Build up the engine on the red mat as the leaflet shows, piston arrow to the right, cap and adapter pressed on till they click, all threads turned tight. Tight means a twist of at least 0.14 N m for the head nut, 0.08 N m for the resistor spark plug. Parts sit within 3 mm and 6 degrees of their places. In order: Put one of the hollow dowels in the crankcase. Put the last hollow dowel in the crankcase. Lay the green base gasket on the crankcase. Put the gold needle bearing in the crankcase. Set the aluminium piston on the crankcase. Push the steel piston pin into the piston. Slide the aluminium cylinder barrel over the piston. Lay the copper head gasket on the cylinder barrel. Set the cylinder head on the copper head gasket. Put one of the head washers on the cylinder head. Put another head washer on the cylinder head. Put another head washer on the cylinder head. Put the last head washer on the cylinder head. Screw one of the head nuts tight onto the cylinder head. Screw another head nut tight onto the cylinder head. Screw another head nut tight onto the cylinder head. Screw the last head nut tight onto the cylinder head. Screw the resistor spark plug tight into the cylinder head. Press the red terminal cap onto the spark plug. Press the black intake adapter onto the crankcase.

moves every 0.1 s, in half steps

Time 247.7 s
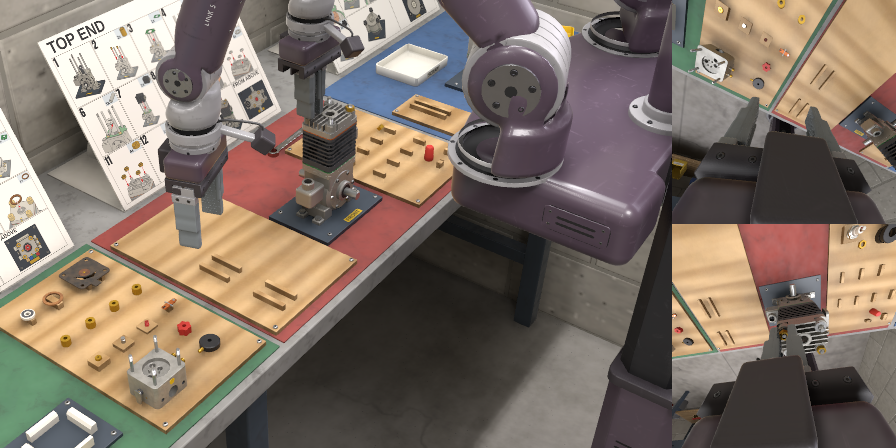C536 R490681565500600500566500575012e539574558 L455688499500600500526500596068e488569490

R503498501500616500500
R503498501500616500500
R503498501500616500500
R503498501500616500500
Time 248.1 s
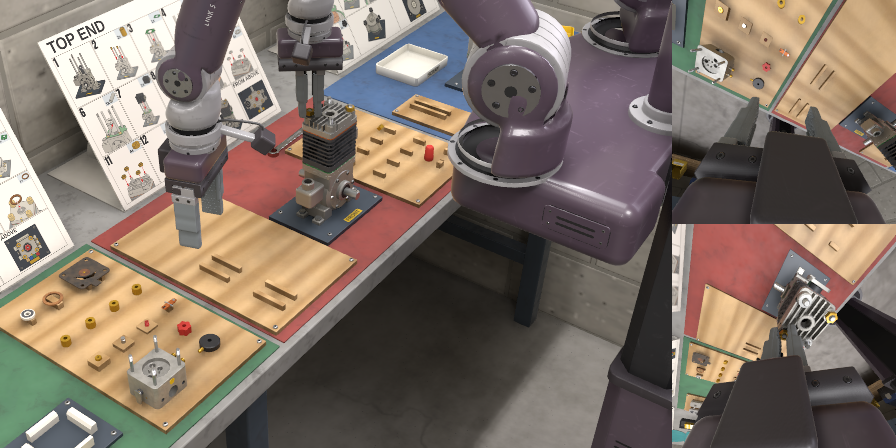C536 R490681565501600500600499497012e539574558 L455688499500600500526500596068e488569490

R503498501500616500500
R503498501501616502500
R503498501501616502500
R503498501500616500500
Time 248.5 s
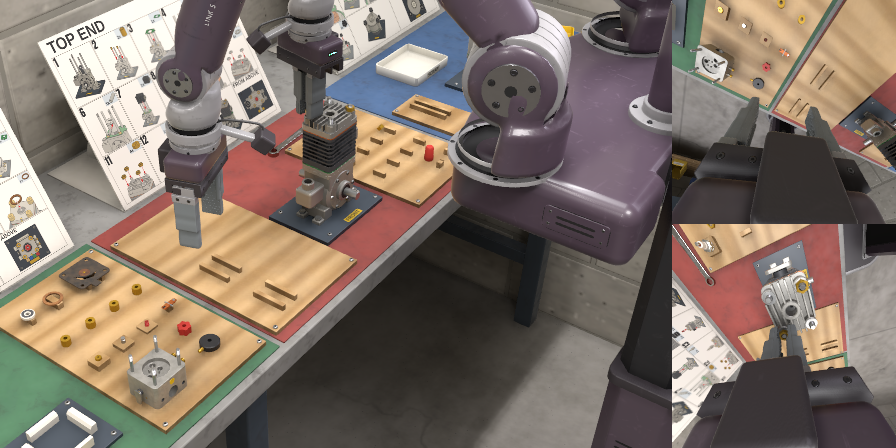C536 R490681565500600500562499421012e539574558 L455688499500600500526500596068e488569490

R503498501500616500500
R503498501500608500500
R503498501500568500500
hold
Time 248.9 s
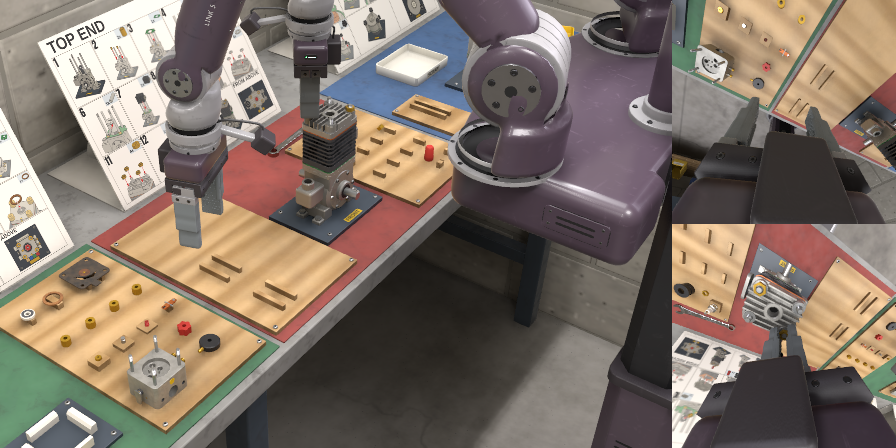C536 R490681565500600499504499400012e539574558 L455688499500600500526500596068e488569490

R503498501500504500500
hold
hold
R503496501500500500510
R503496501500500500507
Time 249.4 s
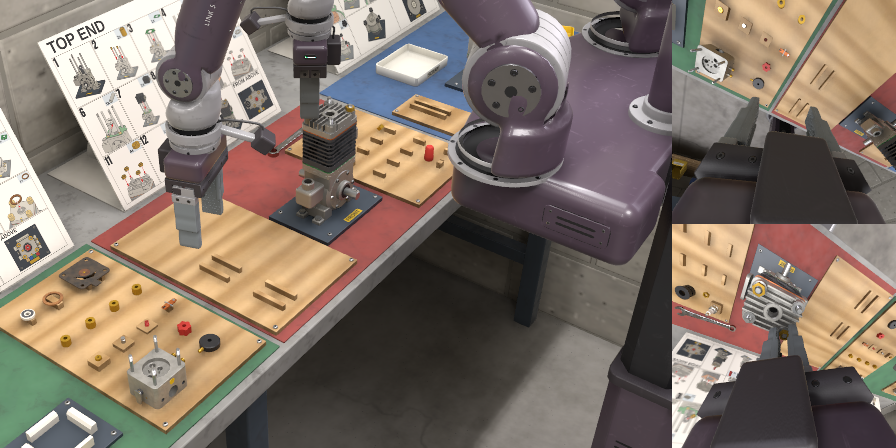C536 R490681565501600500503500400022e539574558 L455688499500600500526500596068e488569490

R503498501501492502500
R504500500501450502500
R504498500500408500500
R503498501500388500500
